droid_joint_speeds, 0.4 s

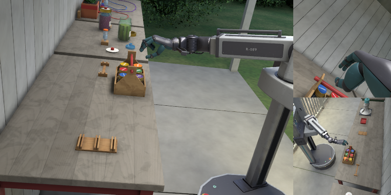R joints 54 78 11 94 -32 -97, 545 -452 1020, 67 -24 -71, 65 -28 71, 30, tips 15 25 122, 23 70 123, 6 70 123, -9 31 78, -19 33 70. Torso joints 683. Base. Camera 1219 847 1523, -43 -78 -45, -90 42 12

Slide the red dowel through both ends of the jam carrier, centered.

done
